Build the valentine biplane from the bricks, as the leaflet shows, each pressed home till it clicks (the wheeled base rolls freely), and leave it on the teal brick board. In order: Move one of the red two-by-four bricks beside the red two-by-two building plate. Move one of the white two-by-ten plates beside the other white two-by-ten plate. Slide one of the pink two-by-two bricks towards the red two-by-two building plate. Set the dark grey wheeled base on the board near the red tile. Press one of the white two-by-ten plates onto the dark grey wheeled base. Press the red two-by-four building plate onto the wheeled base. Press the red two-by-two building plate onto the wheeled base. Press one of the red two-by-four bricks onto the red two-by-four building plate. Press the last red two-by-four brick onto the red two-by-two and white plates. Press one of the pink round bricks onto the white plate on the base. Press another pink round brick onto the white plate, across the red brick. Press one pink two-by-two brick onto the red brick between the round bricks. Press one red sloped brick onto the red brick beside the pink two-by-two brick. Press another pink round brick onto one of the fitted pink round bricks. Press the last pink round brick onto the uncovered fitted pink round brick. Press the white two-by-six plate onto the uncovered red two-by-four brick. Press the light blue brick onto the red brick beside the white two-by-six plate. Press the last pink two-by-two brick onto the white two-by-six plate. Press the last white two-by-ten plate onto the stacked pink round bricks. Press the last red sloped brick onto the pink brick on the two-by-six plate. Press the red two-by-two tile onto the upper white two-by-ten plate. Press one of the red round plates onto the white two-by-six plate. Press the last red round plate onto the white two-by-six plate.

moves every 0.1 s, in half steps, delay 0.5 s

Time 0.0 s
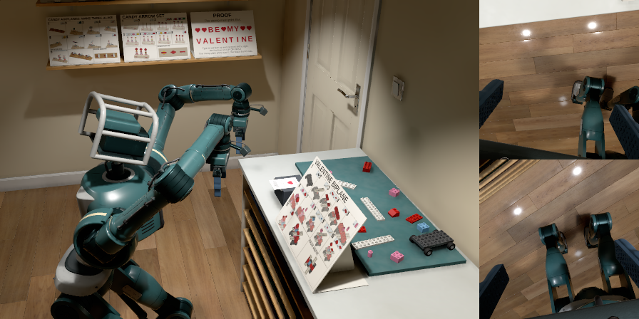C527 R486714617500600499489499401110e459672548 L504720702500600500489500401110e437682731

hold
R500498500 L500498500
R500490500e500490500 L500490500e500490500
R500478500e500478500 L500478500e500478500
R500468500e500466500 L500466500e500466500
R500460500e500460500 L500460500e500460500
R500452500e499456502 L500452500e501454498
R500446500e499454502 L500446500e500452496
R500452500e499456502 L500452500e501454498
R500456500e500456500 L500458500e500458500
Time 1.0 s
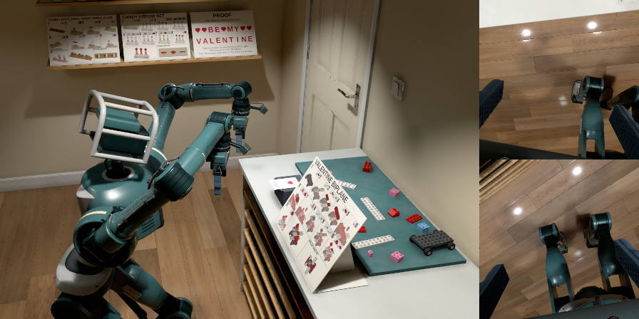C527 R487711617500600499489499401110e459669548 L504718702500600500489500401110e437679731

R500460500e500458500 L500460500e500458500
R500458500e500458500 L500458500e500458500
R500456500e500458500 L500456500e500458500
R500458500e500458500 L500458500e500460500
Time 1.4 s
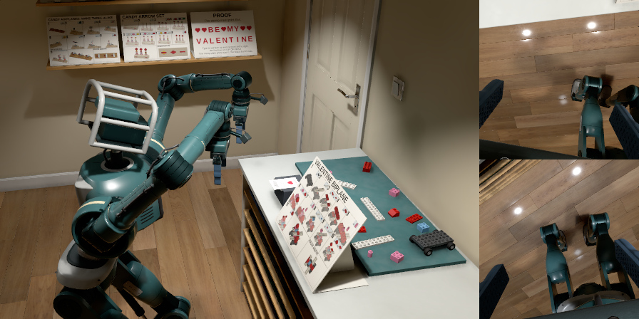C527 R487701617500600499489499401110e459660548 L504708702500600500489500401110e437670730

R500462500e500458500 L500460500e500460500
R500460500e500458500 L500460500e500458500
R500456500e500458500 L500458500e500458500
R500458500e500458500 L500458500e500458500
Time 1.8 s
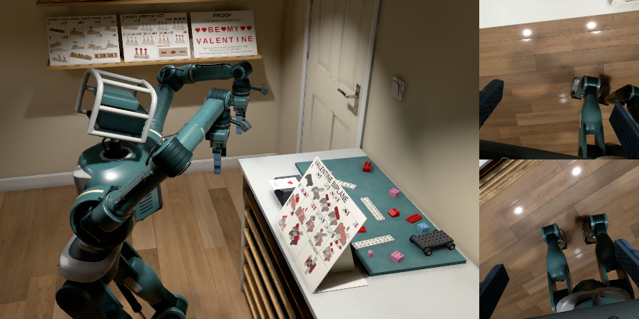C527 R486692617500600499489499401110e459651549 L504698702500600500489500401110e437661730

R500460500e500460500 L500460500e500458500
R500458500e500458500 L500460500e500458500
R500460500e500458500 L500460500e500460500
R500460500e500458500 L500458500e500460500
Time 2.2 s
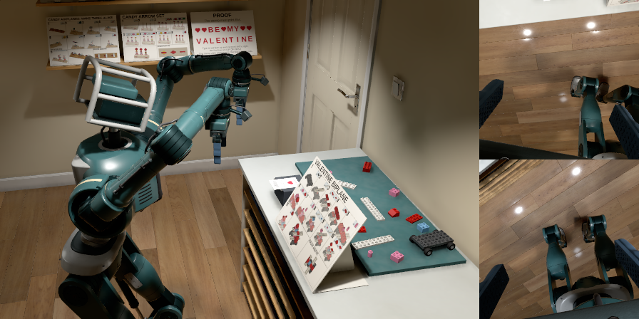C527 R486683617500600499489499401110e459642549 L504690702500600500489500401110e437652730

R500460500e502460501 L500460500e500460500
R500458500e502460501 L500458500e500458500
R500460500e500460500 L500460500e500460500
R500462500e500460500 L500462500e499460502
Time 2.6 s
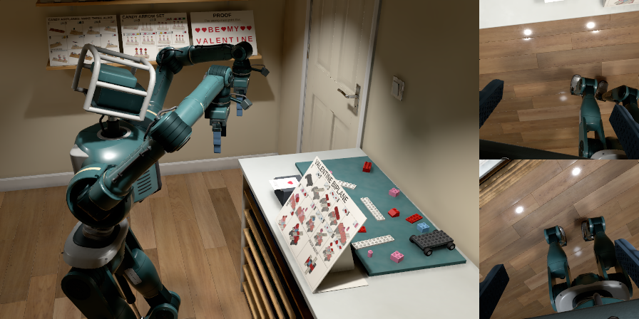C527 R486674617500600499489499401110e459634549 L504681702500600500489500401110e437643730

R500470500e501460498 L500470500e500464504
R500480500e504470497 L500480500e500472504
R500490500e503486499 L500490500
hold
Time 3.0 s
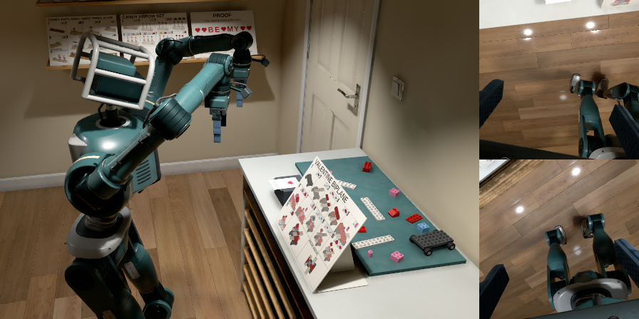C527 R486666617500600499489499401110e459625549 L504672702500600500489500401110e437634730

hold
R497504479 L500498500
R493510454
R489514426
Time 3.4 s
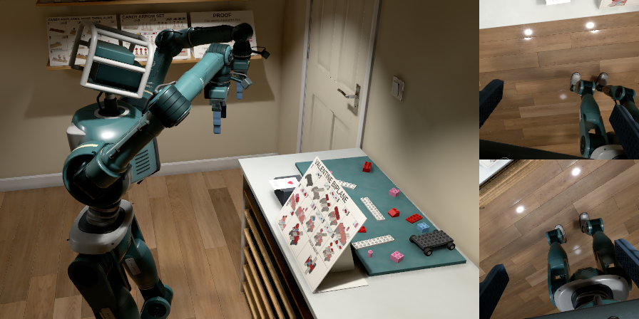C527 R486659617500600499489499401110e459617548 L504666702500600500489500401110e437627731

R486518409e478510412
R484520399e471514404
R482520398e467520407
R483522396e465528408
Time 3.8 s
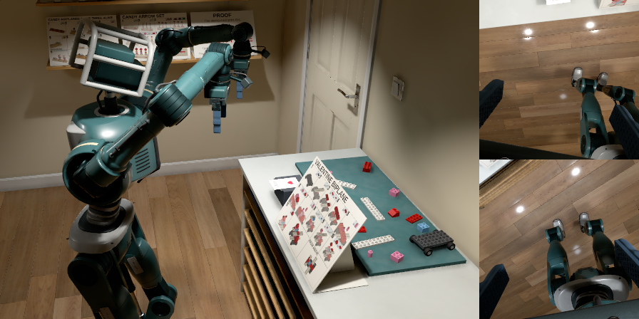C527 R486659616500600499490499401110e459617547 L504665702500600500489500401110e437627731

R485522397500502500500e460532412
R485522397e455538414
R483520396e451542421
R483522396e447546426
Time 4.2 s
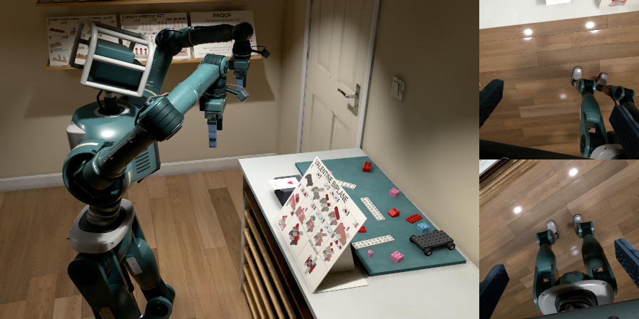C527 R484663598500600500489500401110e455619529 L504665702500600500489500401110e437627731

R484522399e446548432
R485520397e444552437
R484520395e441554443
R484522395e438556448
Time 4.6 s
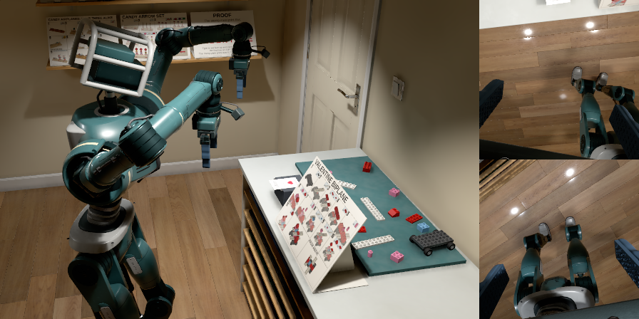C527 R480668576501600501489501401110e446626509 L504665702500600500489500401110e437626731

R485522397e439554457
R485522397
R484520399497502501500
R486520405
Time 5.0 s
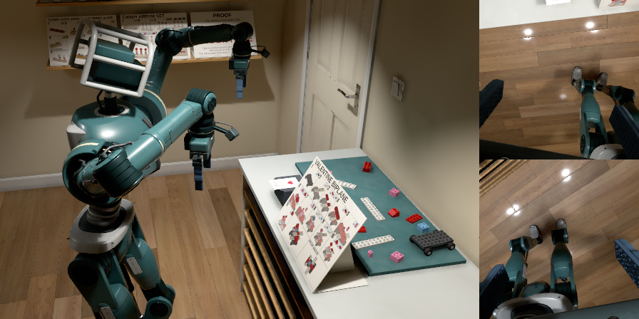C527 R477672554501600501489501401110e434637494 L504665702500600500489500401110e437627731

R487516416
R491512436
R494508457
R500504478
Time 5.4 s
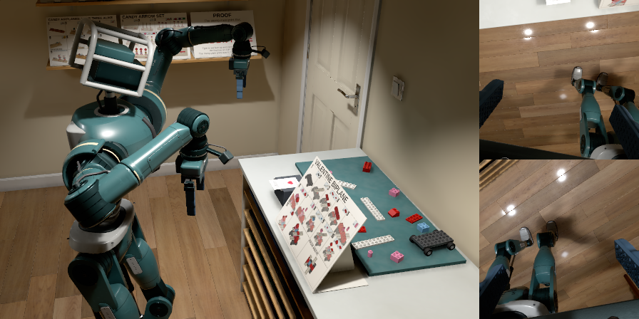C527 R473677532500600501489501401110e421649484 L504665702500600500489500401110e437627731

hold
R500498500
hold
hold
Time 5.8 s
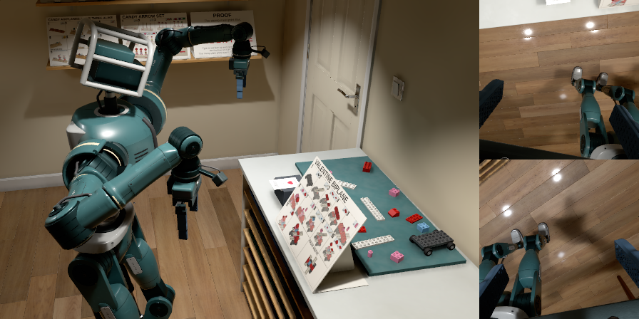C527 R470681514500600500488500401110e412659481 L504665702500600500489500401110e437626731

hold
hold
B501503498
B501507496
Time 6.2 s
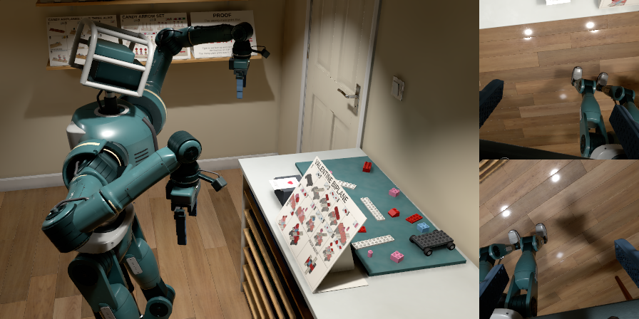C527 R470681512500600500488500401110e411660480 L504665702500600500489500401110e437626731

B502511493
B503514491
B503517489
B504521488
B505524486
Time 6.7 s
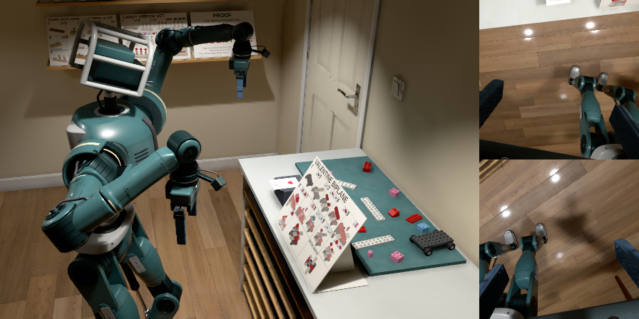C527 R470681512500600500487500401110e411660481 L505665702500600500489500401110e437626731

B505527484
B506529482
B506531480
B507533479
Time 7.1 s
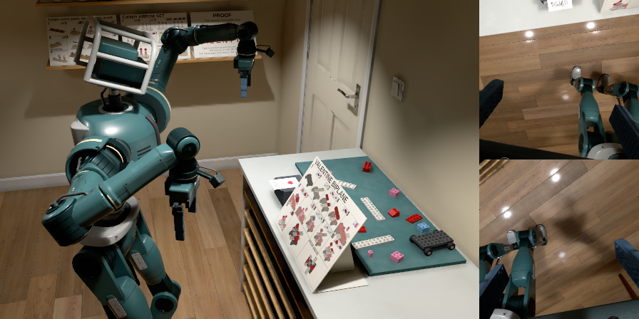C527 R469681516500600500485500401110e409660486 L509665705500600500486500401110e442626736

B507536478
B508537477
B508538477
B508539476
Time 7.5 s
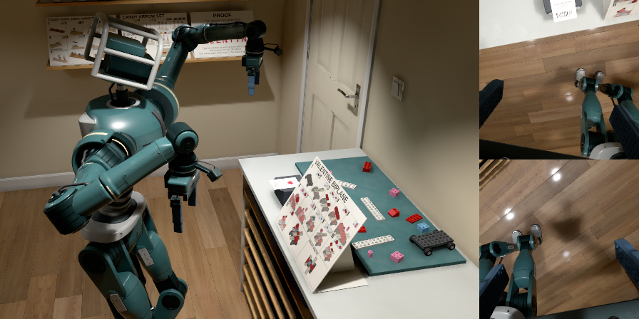C527 R468681524500600500480500402110e406660496 L517665711500600500481500402110e451626744

B508540475
B508540475
B508540476
B508539476
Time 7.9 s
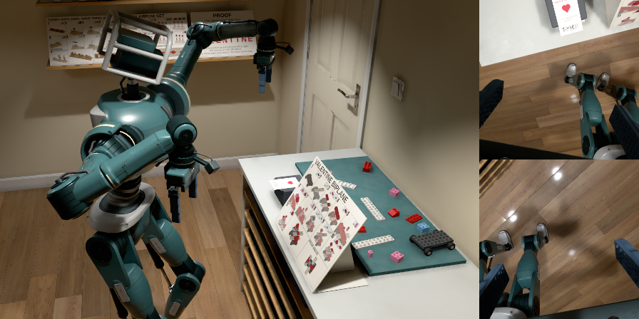C527 R467681535500600500473500404110e404660510 L528665718500600500475500403110e464626755

B508538476
B508537477
B508536478
B507534479
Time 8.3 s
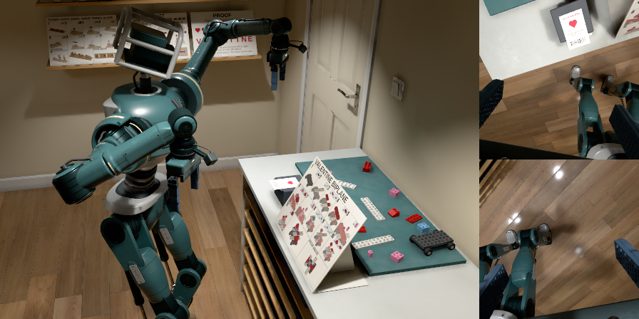C527 R466681546500600500466500406110e401660527 L541665725500600500468500405110e479626766

B506532480
B506530482
B506528483
B505525484
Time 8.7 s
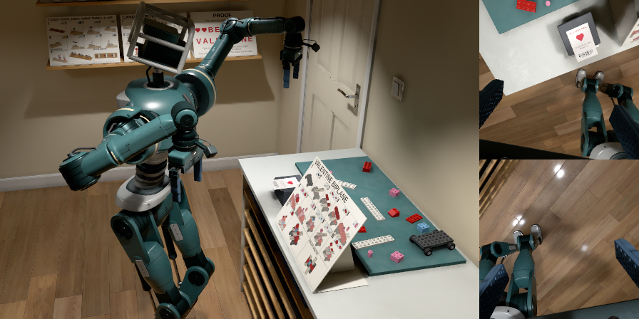C527 R467681557500600500460500408110e401660543 L553665730500600500461500408110e495626776

B504522486
B504519488
B503516491
B502512493
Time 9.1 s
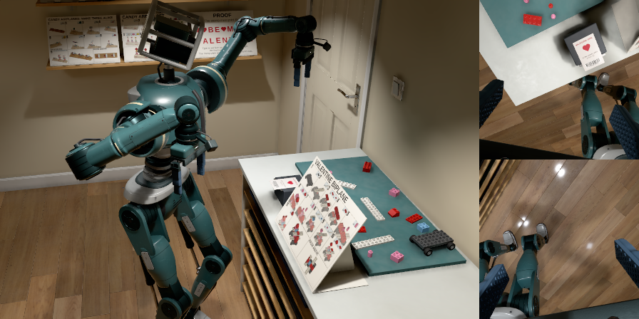C527 R468681567500600500455500411110e401660556 L564665734500600500456500410110e509626783

B501508495
B501505497
hold
hold
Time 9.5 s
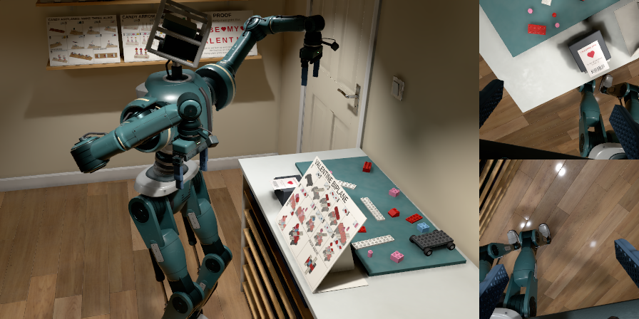C527 R468681573500600500451500413110e401660565 L571665736500600500453500412110e519626788

hold
hold
B500500497
B499502487
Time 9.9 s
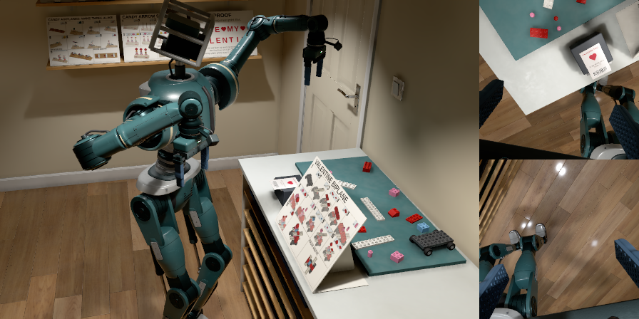C527 R469681575500600500450500413110e402660569 L574665737500600500451500413110e523626790

B498504471
B496506455
B495508442
B495509433
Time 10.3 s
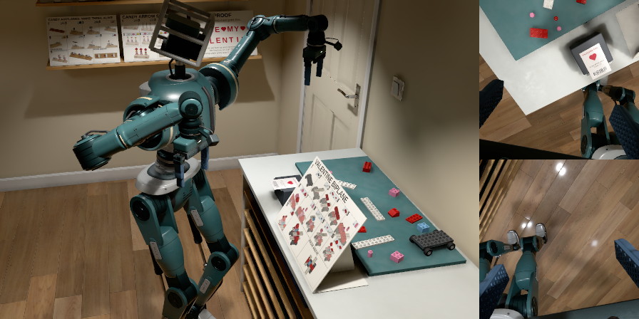C527 R469681575500600500450500413110e402660569 L574665737500600500451500413110e523626790

B495509430
B495509433
B495508440
B496506451
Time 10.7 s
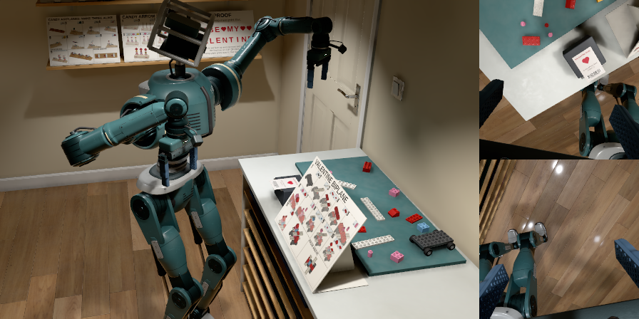C527 R457681575500600500442500419110e392660574 L577665726500600500443500418110e530626785

B497504466
B499502483
hold
hold
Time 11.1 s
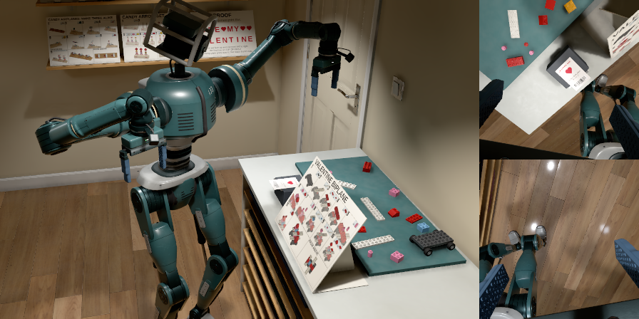C527 R432681579500600500427500432110e369660591 L580665703500600501428500431110e545626771

hold
hold
hold
hold
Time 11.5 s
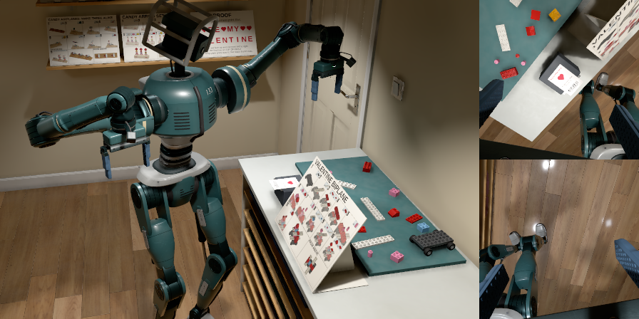C527 R422681583500600500421500438110e357660603 L580665694500600501422500437110e553626762

L504502501
L510504503496498501500
L515506507494496502500e497504510
L518508511492494503500e494502513
L524510513491492503500e495504517
L531514515488492502500e496508518
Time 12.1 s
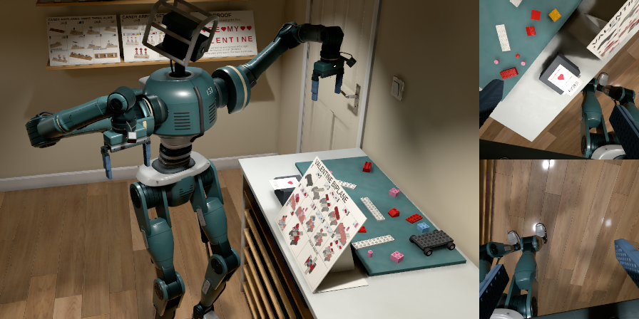C527 R422681582500600500421500438110e358660602 L580665694500600500422500437110e553626762

L536518519486490503500e496512520
L541520522486490503500e495514523
L547522526484488503500e496514525
L551528531482486502500e495516527
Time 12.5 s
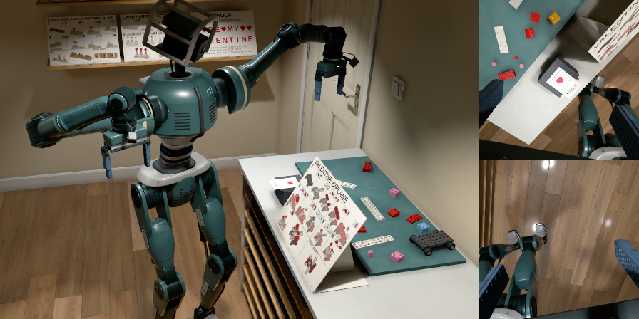C527 R422681583500600500421500438110e358660602 L583666695499600497424497435110e552627763

L555532536481486500500e493520530
L558536539481484500500e495524529
L559542541481484500500e497526528
L561550547480482498500e495528529
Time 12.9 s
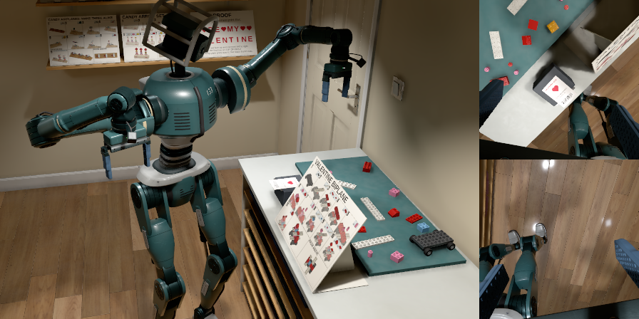C527 R422681582500600500421500438110e358660602 L590670699497599487429489431110e551630768

L562554551482482496500e495530529
L561560555482482496500e497532527
L562566557483482495500e498534524
L559574560485480494500e501536521
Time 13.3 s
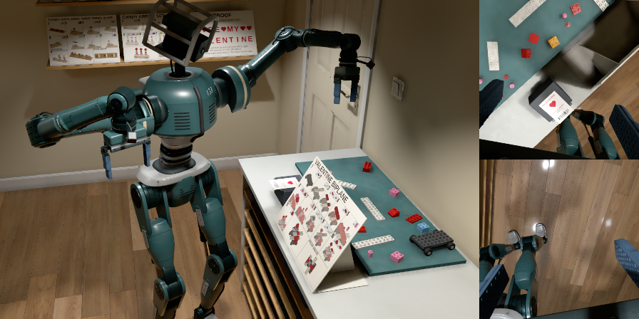C527 R422681583500600500421500438110e358660602 L602676706498596473436478426110e550634774

L555580561487480494500
L549586563491482493500
L545588563495482491500
L541592562497482491500e503540514
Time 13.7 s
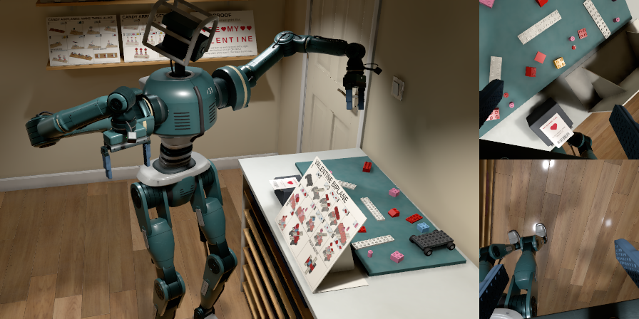C527 R422681582500600500421500438110e358660602 L615688717503591460446468422110e550641780

L536594562499484492500e502544512
L531594559501486491500e508540506
L527594559505488490500e507532502
L522590556507490491500e506532500
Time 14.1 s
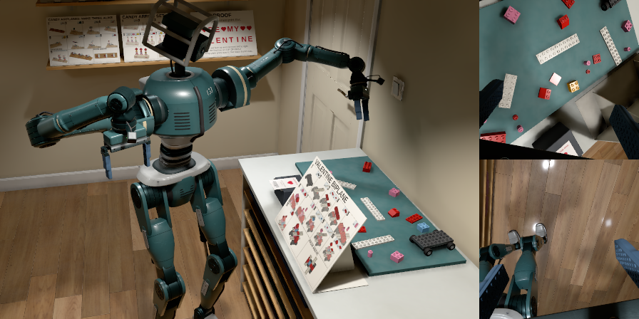C527 R422681583500600500421500438110e358660602 L626705730513587452455462419110e550649784

L516586554509490490500e506532500
L513580550511492490500e506532500
L512574547514494491500e507526495
L511566545514496491500e510522492
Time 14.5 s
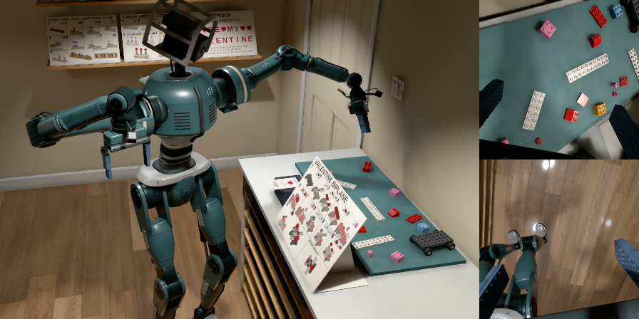C527 R422681583500600500421500438110e358660602 L634724743524585453462463415110e551658786

L509562544516496490500e511522494
L507554540516498490500e509520495
L505546534514498493500e509516495
L507538533514500493500e508512493
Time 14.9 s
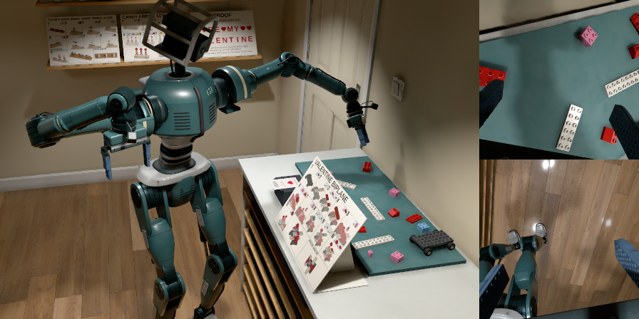C527 R422681583500600500421500438110e358660602 L638743754533585460466471411110e552665786

L508532529513500494500e508510493
L505526526513500494500e506508494
L503522522511502494500e505508496
L504516518509502495500e505506496
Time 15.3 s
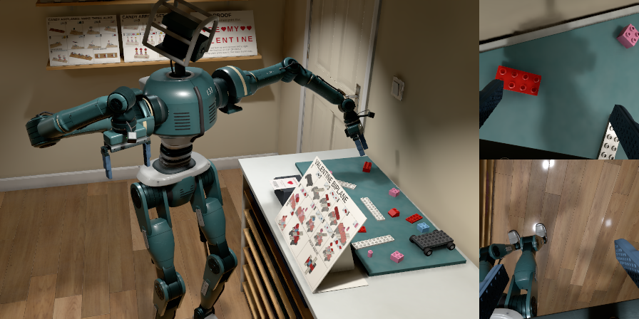C527 R422681583500600500421500438110e358660602 L640756763540586469466483408110e554669785

L505512513507500495500e505506496
L503508509506500498500e503502497
L502504506e502502499
Le500502500
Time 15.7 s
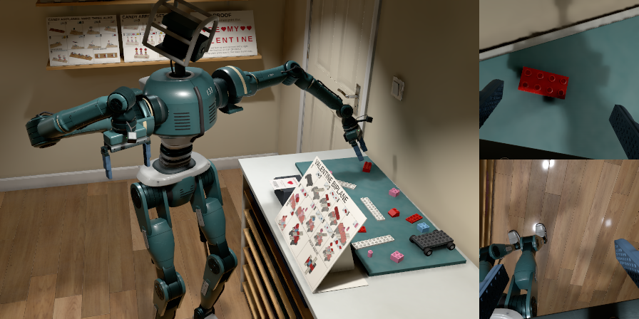C527 R422681582500600500421500438110e358660602 L642763769544587478465494406110e556672783

L500500500
hold
hold
L506520498500500500472
